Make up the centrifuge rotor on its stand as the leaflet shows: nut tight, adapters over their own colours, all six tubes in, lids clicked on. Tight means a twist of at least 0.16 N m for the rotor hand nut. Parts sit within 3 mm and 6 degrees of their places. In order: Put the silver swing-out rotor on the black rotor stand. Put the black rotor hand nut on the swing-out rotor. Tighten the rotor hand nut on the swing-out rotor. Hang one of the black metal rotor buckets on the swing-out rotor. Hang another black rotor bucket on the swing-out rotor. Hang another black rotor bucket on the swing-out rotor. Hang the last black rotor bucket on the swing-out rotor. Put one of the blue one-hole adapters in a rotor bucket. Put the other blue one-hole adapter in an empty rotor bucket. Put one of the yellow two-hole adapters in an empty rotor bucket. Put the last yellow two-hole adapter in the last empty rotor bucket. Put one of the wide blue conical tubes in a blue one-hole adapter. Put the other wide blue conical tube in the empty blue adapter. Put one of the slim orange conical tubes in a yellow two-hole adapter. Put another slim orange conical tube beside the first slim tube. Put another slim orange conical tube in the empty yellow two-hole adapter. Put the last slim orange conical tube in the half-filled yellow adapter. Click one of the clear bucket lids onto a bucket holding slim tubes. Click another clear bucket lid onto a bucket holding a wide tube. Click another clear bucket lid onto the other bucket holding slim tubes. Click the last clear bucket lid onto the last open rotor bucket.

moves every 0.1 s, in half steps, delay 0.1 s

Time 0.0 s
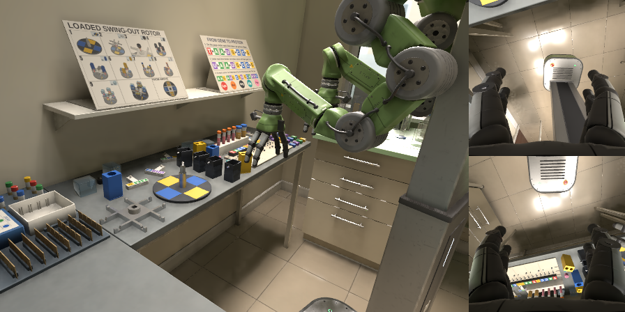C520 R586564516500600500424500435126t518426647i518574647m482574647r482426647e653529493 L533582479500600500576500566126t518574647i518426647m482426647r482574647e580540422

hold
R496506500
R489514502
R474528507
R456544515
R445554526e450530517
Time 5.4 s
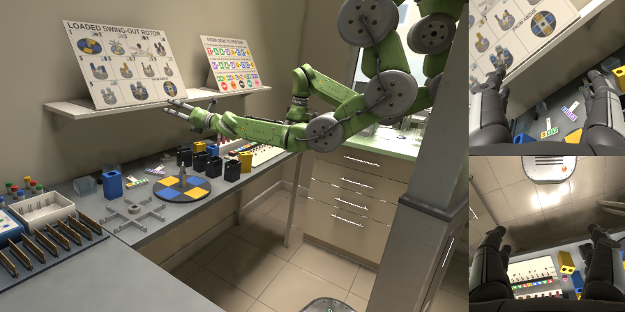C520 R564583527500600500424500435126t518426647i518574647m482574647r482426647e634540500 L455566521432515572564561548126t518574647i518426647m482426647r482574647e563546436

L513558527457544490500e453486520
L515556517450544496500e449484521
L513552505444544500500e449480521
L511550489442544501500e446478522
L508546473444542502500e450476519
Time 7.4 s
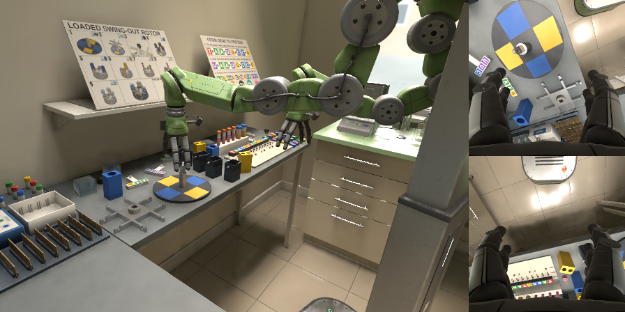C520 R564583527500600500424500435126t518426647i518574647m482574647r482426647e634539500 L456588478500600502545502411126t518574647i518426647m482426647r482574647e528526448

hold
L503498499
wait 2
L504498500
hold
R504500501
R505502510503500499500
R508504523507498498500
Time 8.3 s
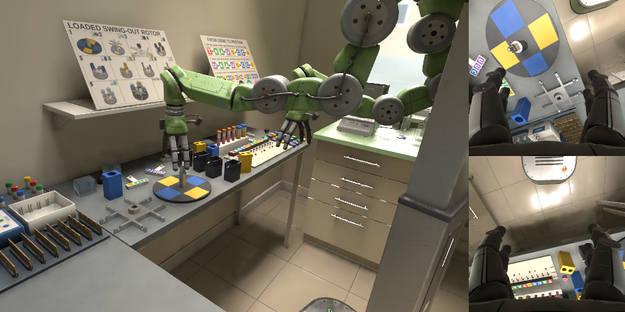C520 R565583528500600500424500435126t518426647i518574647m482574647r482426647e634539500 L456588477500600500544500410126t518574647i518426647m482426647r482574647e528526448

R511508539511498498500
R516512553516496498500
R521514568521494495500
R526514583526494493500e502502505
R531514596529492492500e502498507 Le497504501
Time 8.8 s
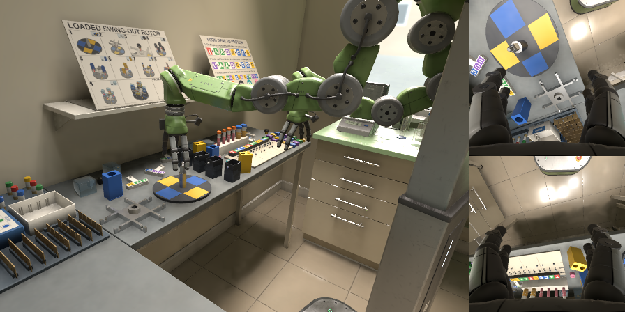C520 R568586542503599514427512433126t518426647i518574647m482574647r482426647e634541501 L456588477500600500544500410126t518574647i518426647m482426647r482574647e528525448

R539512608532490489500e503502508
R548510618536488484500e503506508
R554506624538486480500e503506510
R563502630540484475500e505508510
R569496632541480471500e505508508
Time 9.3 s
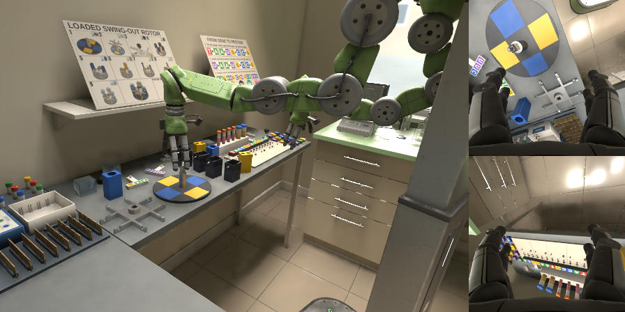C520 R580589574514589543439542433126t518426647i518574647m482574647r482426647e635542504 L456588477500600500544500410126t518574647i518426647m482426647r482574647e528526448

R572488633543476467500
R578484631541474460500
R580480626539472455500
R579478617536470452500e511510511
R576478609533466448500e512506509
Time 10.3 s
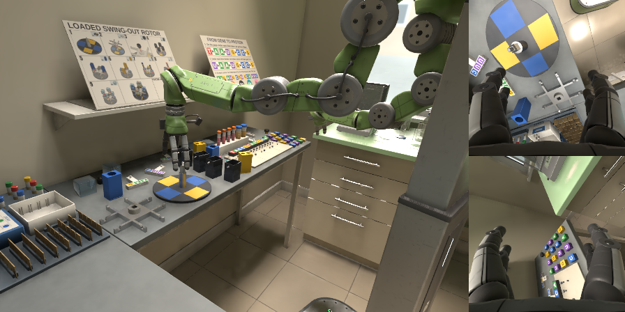C520 R617581634520530593540585465126t518426647i518574647m482574647r482426647e641547510 L456588477500600500544500410126t518574647i518426647m482426647r482574647e528526448

R543534543503446400500
R543542538499440377500
R544542536496440357500
R544534536498442351500
R544524536500446358500
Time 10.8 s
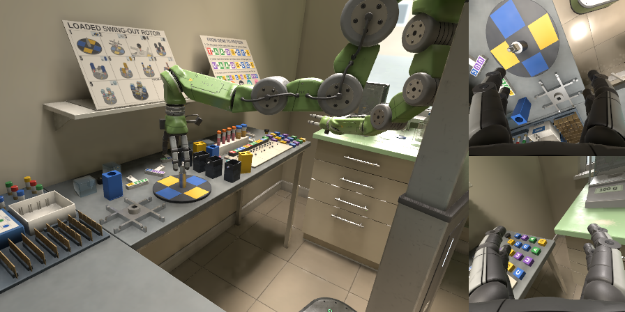C520 R628590646496522597600497505126t518426647i518574647m482574647r482426647e645548516 L456588477500600500544500410126t518574647i518426647m482426647r482574647e528526448

R548518536499450366500e516490543
R553512534499450377500e517482545
R557510529498448385500e520480547
R563510525495448393500e525478546
R572508519494446401500e527476545
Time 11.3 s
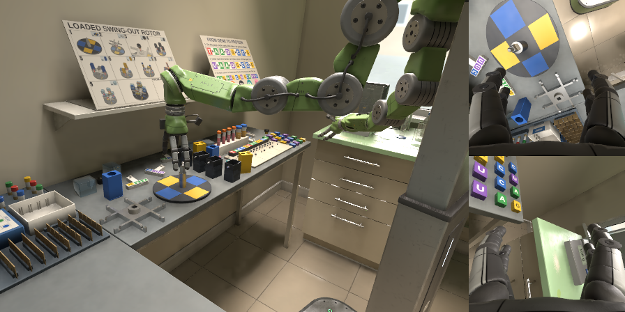C520 R641596655483538591524412541126t518426647i518574647m482574647r482426647e650545527 L456588477500600500544500410126t518574647i518426647m482426647r482574647e528526448

R578508509491446408500e531476542
R584508500490446415500e531476536
R586508493491448419500e532478534
R587508487488448427500
R587506480487450435500
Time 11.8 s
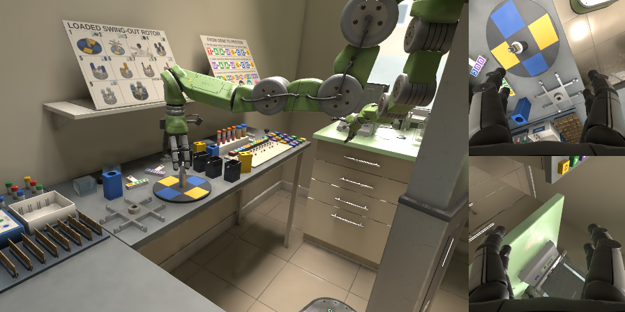C520 R663599656480560577434434535126t518426647i518574647m482574647r482426647e659540536 L456588477500600500544500410126t518574647i518426647m482426647r482574647e528527448

R585502475487452441500
R583502470486456447500
R576500470486460454500
R568500469486464460500
R561498470487468467500
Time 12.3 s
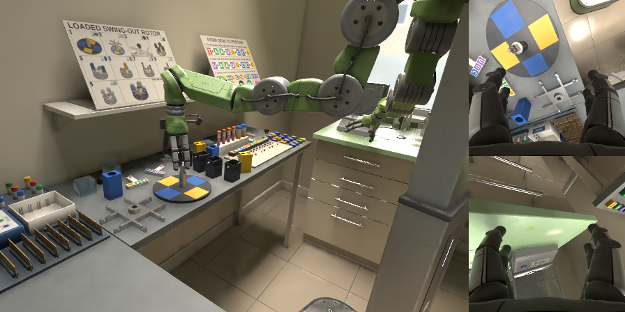C520 R685601648486578561402478504126t518426647i518574647m482574647r482426647e667536540 L457588477500600500544500410126t518574647i518426647m482426647r482574647e528527448

R554496472489472474500
R544498474489476479500
R534496479491482484500
R524496483494488489500
R514496491496494494500
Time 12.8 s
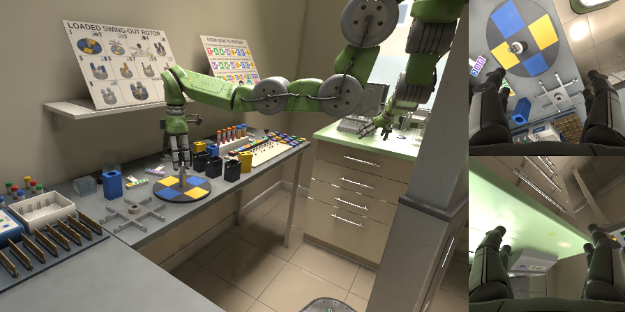C520 R697601642490586550402499483126t518426647i518574647m482574647r482426647e671533541 L457588477500600500544500410126t518574647i518426647m482426647r482574647e528527448

hold
hold
hold
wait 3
R499496497
hold
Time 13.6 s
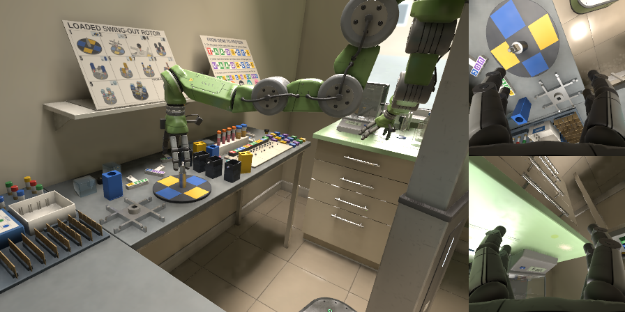C520 R698601641491587549402500481126t518426647i518574647m482574647r482426647e672533542 L457588477500600500544500410126t518574647i518426647m482426647r482574647e528527448

hold
hold
B502499502
B508496509
R499498497 B517492520
B527487532
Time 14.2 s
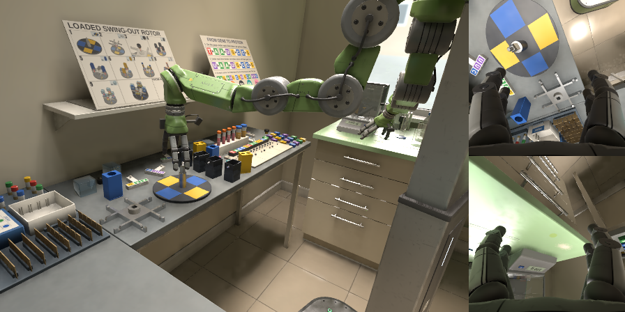C520 R695600644490587549402500480126t518426647i518574647m482574647r482426647e668533547 L456588476500600500546500411126t518574647i518426647m482426647r482574647e527527449

B536483541
B543480549
B548478556
B552477561
B554477562
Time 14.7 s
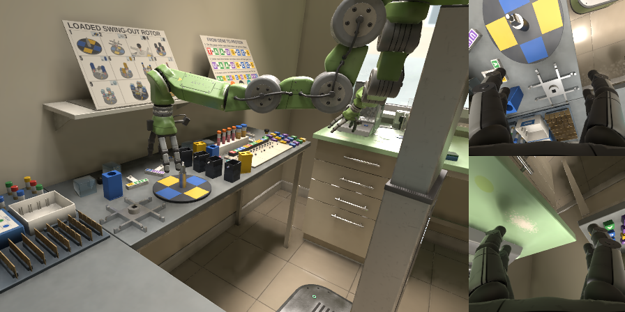C520 R651601677481587546407500463126t518426647i518574647m482574647r482426647e640533577 L445588470500600500561500421126t518574647i518426647m482426647r482574647e520527455

B555477563
B552477560
B548478557
B543481550
B536484542
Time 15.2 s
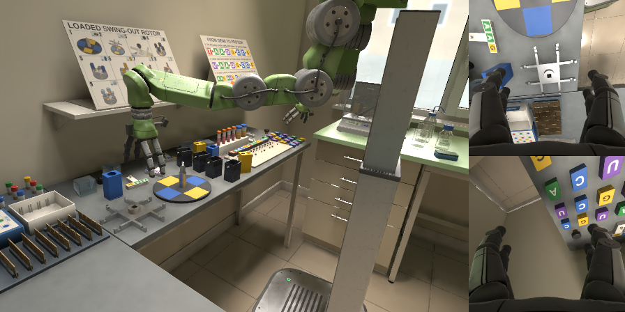C520 R588601705472587541418500443126t518426647i518574647m482574647r482426647e601533605 L434588457500600500577500436126t518574647i518426647m482426647r482574647e511527460

B528487533
B518491523
B509496511
hold
hold
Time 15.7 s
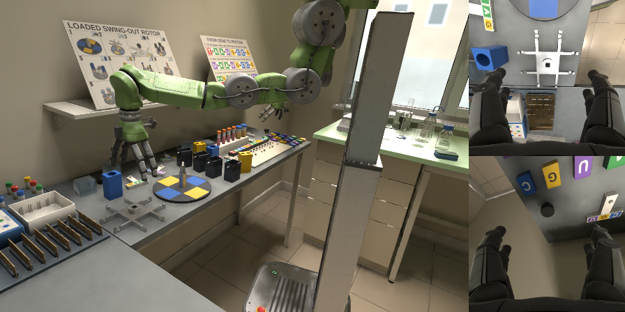C520 R561601712468587538423500436126t518426647i518574647m482574647r482426647e587533612 L430588451500600500582500443126t518574647i518426647m482426647r482574647e508527461

hold
hold
hold
hold
hold
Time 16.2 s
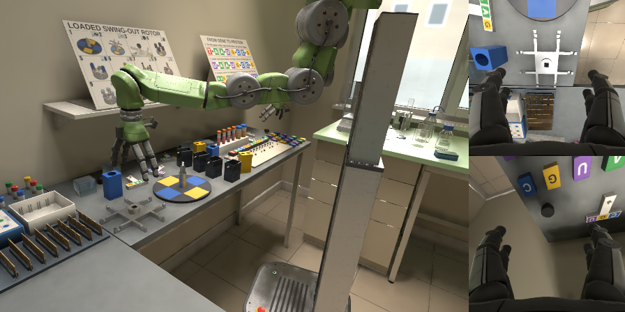C520 R562601712468587538423500436126t518426647i518574647m482574647r482426647e587533612 L431588451500600500582500443126t518574647i518426647m482426647r482574647e507527461

hold
hold
L501512496t500499500i500501500m500501500r500499500
L499532497t500493500i500507500m500507500r500493500
L498558495t500488500i500512500m500512500r500488500
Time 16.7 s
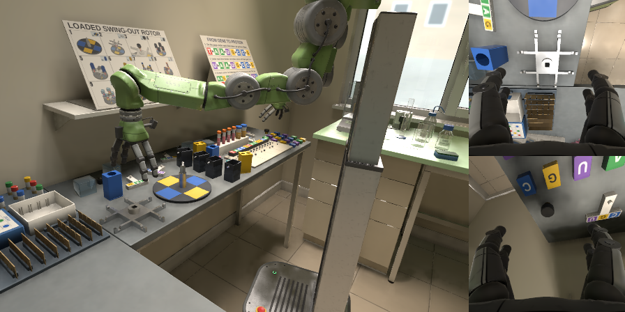C520 R562600712468587538423500436126t518426647i518574647m482574647r482426647e587533612 L430590451500600500582500443126t518573647i518427647m482427647r482573647e507528461

L496578494500498500500t500489500i500511500m500511500r500489500
L498582493t500491500i500511500m500511500r500489500
L498570493t500494500i500510500m500510500r500490500
L500548496t500495500i500504500m500504500r500496500
L501530496t500495500i500504500m500504500r500496500
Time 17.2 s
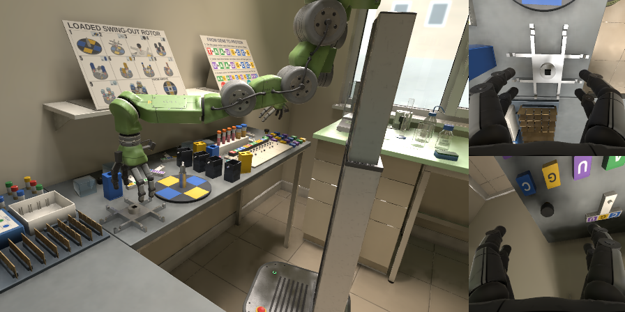C520 R561600712468587538423500436126t518426647i518574647m482574647r482426647e587533612 L429609450501600500583499444097t518558647i518444647m482444647r482556647e504533460

L503512499t500500501i500508500m500508500r500492500
L503504499t500484501i500533498m500533498r500467498
Lt500499500i500501500m500501500r500499500
Lt500500499
hold
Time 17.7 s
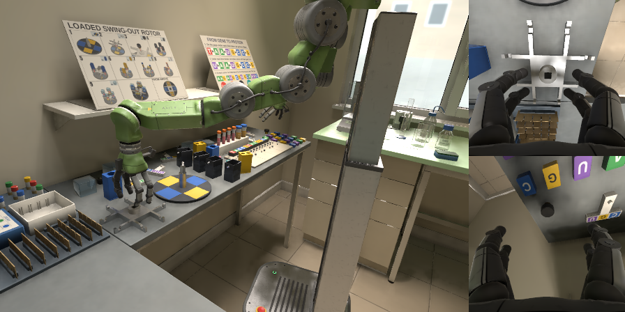C520 R562600712468587538423500436126t518426647i518574647m482574647r482426647e587533612 L429612450500600500583500444073t518549648i518460647m482460647r482540647e504533460

Lt500502499i500492499m500492499r500508499
hold
hold
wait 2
R501498498 L503498497
hold
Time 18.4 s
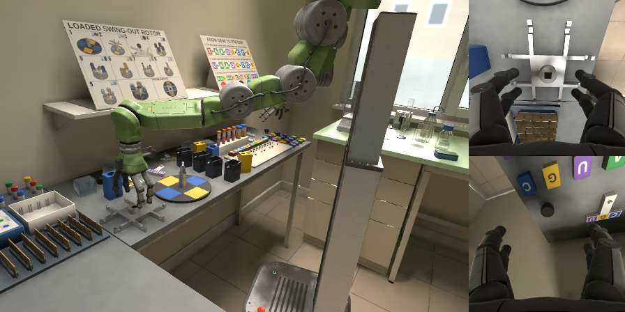C520 R562600712468587538423500436126t518426647i518574647m482574647r482426647e587533612 L429612450500600500583500444089t518553647i518447647m482447647r482553647e504533460

hold
hold
L503514497
L503530497500498500500
L503546497
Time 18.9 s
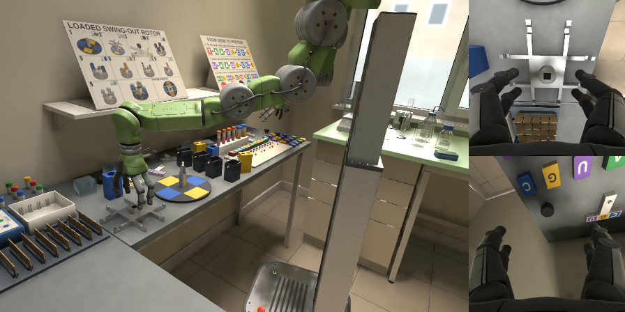C520 R562600712468587538423500436126t518426647i518574647m482574647r482426647e587533612 L430615450500600500583500445089t518553647i518447647m482447647r482553647e504534460

L501552496
L501544496
L501528498
L503512499
hold
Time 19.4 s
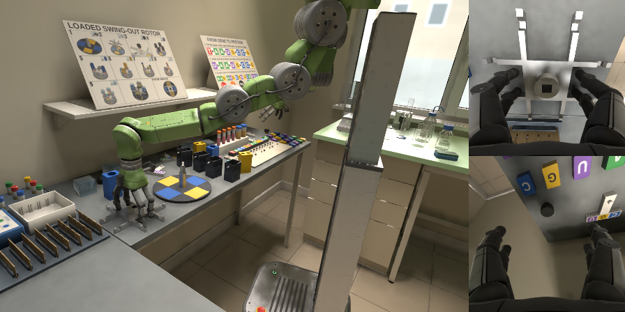C520 R561600712468587538423500436126t518426647i518574647m482574647r482426647e587533612 L430624449500600500583500445089t518553647i518447647m482447647r482553647e502536459

hold
hold
L501500498
hold
hold
hold
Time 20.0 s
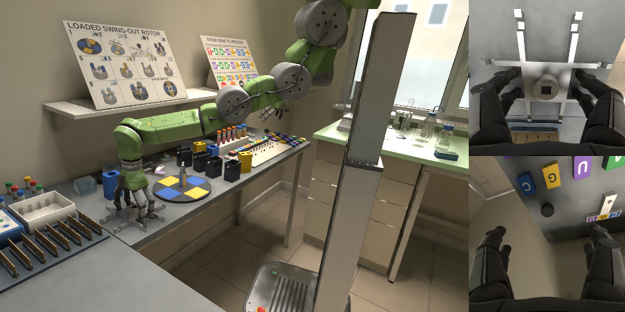C520 R561600712468587538423500436126t518426647i518574647m482574647r482426647e587533612 L430625449500600500583500445089t518553647i518447647m482447647r482553647e502536459

Lt500492500i500506500m500506500r500494500
Lt500488500i500511500m500511500r500489500
Lt500495500i500505500m500505500r500494500
Lt500489499i500518499m500518499r500482499
Lt500507500i500501500m500500501r500497500
Lt500499500i500510499m500510499r500491499
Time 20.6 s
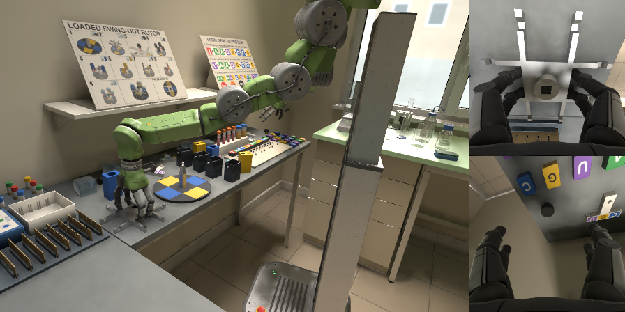C520 R562600712468587538423500436126t518426647i518574647m482574647r482426647e587533612 L430624450500600500583500445072t518544647i518456647m482455647r482543647e502536459

Lt500487499i500525496m500526496r500474496
Lt500473496i500541490m500542489r500458489
Lt500473495i500542488m500543488r500455487
hold
Lt500475496i500539490m500539490r500458489
Lt500477496i500537491m500537491r500460490
Lt500478497i500535492m500536492r500462491
Lt500479497i500534492m500535492r500463491
Lm500534492
hold
L502490501
L503478503t500480497i500533492
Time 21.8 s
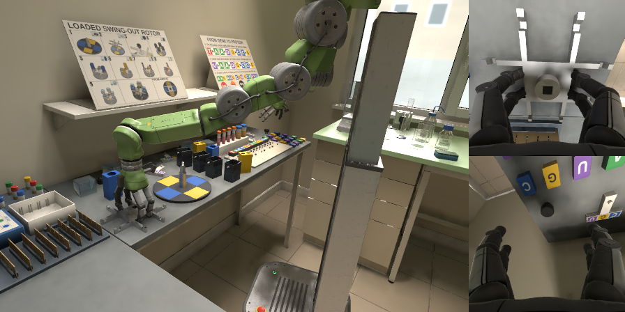C520 R561600712468587538423500436126t518426647i518574647m482574647r482426647e587533612 L430624450500600500583500445070t518544647i518458646m482458646r482543646e502536460

L512460518
L525448540
L538438558
L542434568
L543436571
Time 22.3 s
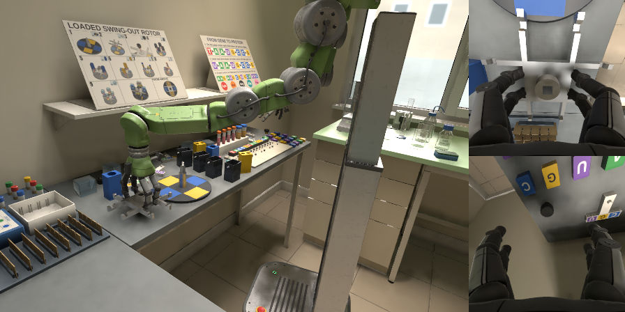C520 R561600712468587538423500436126t518426647i518574647m482574647r482426647e587533612 L436613459499600500583500445070t518544647i518458646m482458646r482543646e514537465

L541440570
L541440570
L542442568
L542440568
L543440571e528488517
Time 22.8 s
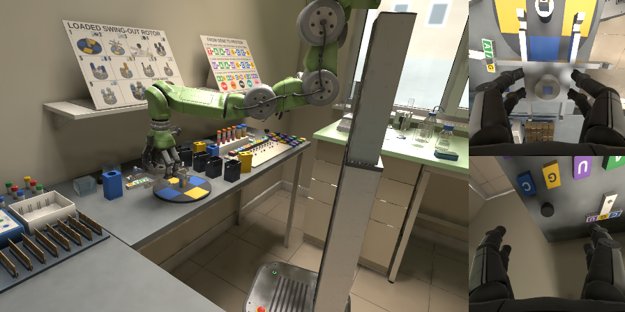C520 R561600712468587538423500436126t518426647i518574647m482574647r482426647e587533612 L447597478499600499583500445070t518544647i518458646m482458646r482543646e525533471

L543446571503502499500e526490517
Re499498502 L541456570e524484516
L536476561
L528504543
L517522524
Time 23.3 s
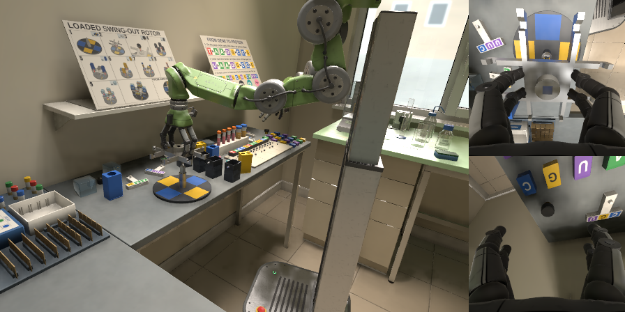C520 R562601712468587538423500436126t518426647i518574647m482574647r482426647e587533612 L457587496499600500583500444070t518544647i518458646m482458646r482543646e532531475

L507524509
L502516501
hold
hold
hold
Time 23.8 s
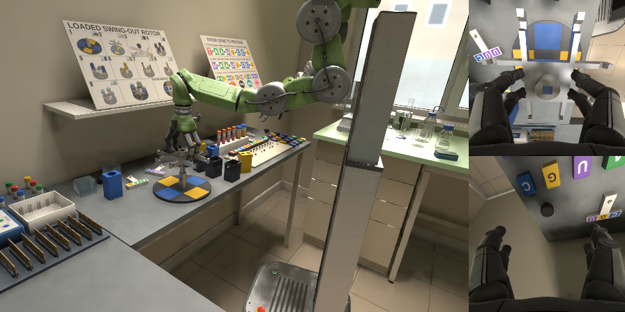C520 R561600712468587538423500436126t518426647i518574647m482574647r482426647e587533612 L459592499500600500583500444070t518544647i518458646m482458646r482543646e532533475

hold
hold
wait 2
L501500496
L501504498
L501506498497498501500
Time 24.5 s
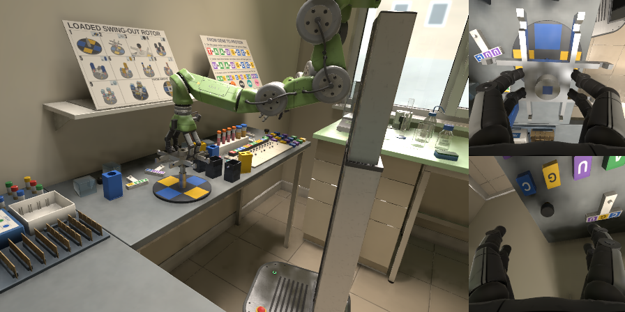C520 R561600712468587538423500436126t518426647i518574647m482574647r482426647e587533612 L459593499500600500583500444070t518544647i518458646m482458646r482543646e532533475

L503508499
L503508499
L501508498
L501508498
L501508496
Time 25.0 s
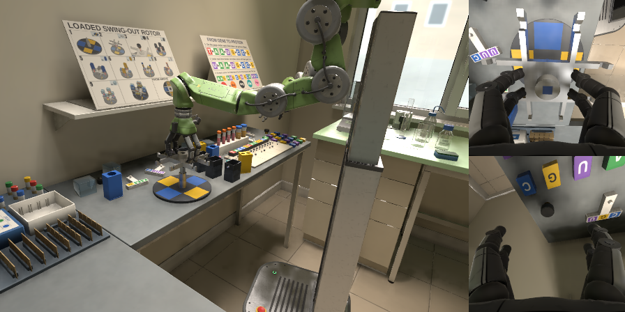C520 R562601712468587538423500436126t518426647i518574647m482574647r482426647e587533612 L459596499500600499583500445070t518544647i518458646m482458646r482543646e532534475

L501508496
L501508498
L503508499
L503508499
L501508496
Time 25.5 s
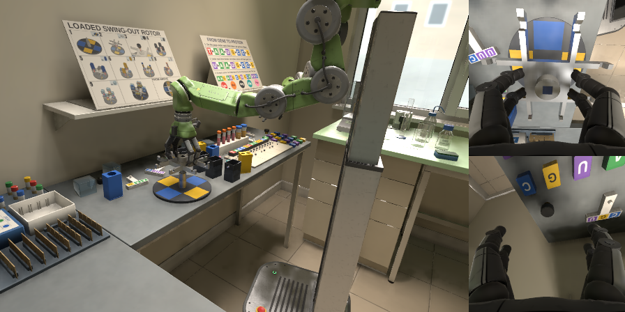C520 R561600712468587538423500436126t518426647i518574647m482574647r482426647e587533612 L459599499500600499583500445070t518544647i518458646m482458646r482543646e532535475

L501508496
L501508498
L501506498
L501506498
L503508497
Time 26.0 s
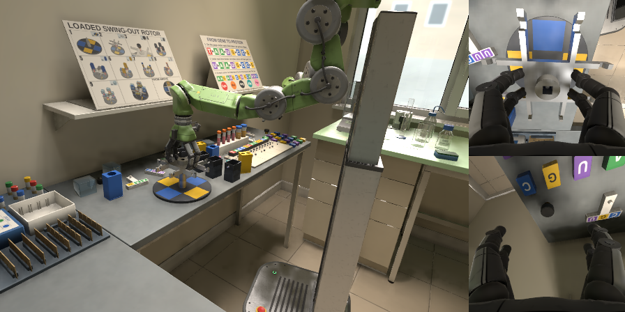C520 R561600712468587538423500436126t518426647i518574647m482574647r482426647e587533612 L459602499500600499583500445070t518544647i518458646m482458646r482543646e532536475

L503508497
L501508498
L501508498
L501508496
L503508497
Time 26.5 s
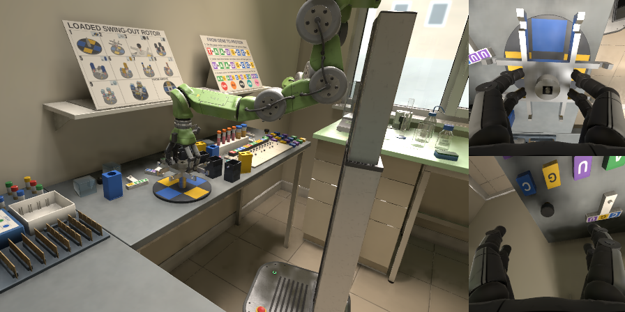C520 R562600712468587538423500436126t518426647i518574647m482574647r482426647e587533612 L458605499500600499583500445070t518544647i518458646m482458646r482543646e532538475

L501508498
L501508498
hold
L503496497
hold
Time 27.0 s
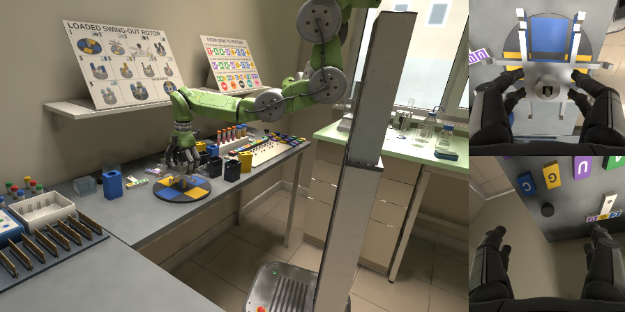C520 R562600712468587538423500436126t518426647i518574647m482574647r482426647e587533612 L458607499500600499583500445070t518544647i518458646m482458646r482543646e532538475

hold
hold
hold
hold
R500508494502500501500t500506500i500495500m500495500r500505500 L501500498t500490499i500517498m500518498r500481498
R499520491505498504500t500511500i500489500m500489500r500511500 Lt500501500i500501500m500501500r500500501
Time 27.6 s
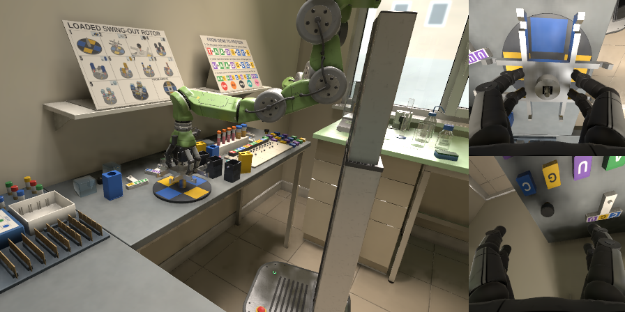C520 R561601712468587538423500436126t518427647i518573647m482573647r482427647e587533612 L459607499500600499583500445070t518544647i518458646m482458647r482544646e532538475

R498532489508498507500t500511500i500489500m500489500r500511500 Li500499500m500499500r500501500
R496536488510498508500t500509500i500489500m500489500r500511500 Lt500501500i500498500m500498500r500501500
R497532486508498507500t500507500i500489500m500489500r500511500 Lt500501500i500498500m500498500r500501500
R499518491t500506500i500489500m500489500r500511500 L501498496t500502500i500498500m500498500r500502500
R500506496504500501500t500505500i500489500m500489500r500511500 L501490496t500507500i500492500m500493500r500507500
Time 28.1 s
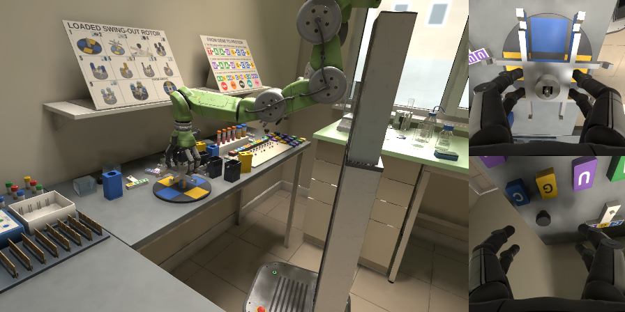C520 R560609710462582543425500434095t518443647i518554647m482554647r482446647e588539608 L459606499500600499583500445076t518547647i518455646m482455647r482546647e532538475

R501500498t500506500i500489500m500489500r500511500 L501480498t500505500i500493500m500494500r500505500
Rt500507500i500489500m500489500r500511500 L501474496t500503500i500495500
Rt500508500i500489500m500489500r500511500 L502474490
Rt500509500i500489500m500489500r500511500 L498476471
Rt500509500i500489500m500489500r500511500 L496478449
